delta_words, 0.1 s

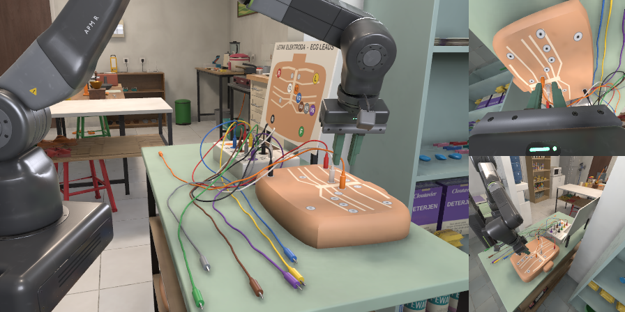R 215 205 740, 1 92 39, -100 0 1, 18. Camera 342, 0 26 96, 100 0 0

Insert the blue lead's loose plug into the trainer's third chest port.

R left 38 up 14 near 26 tipnear 14 ccw 4 close 4
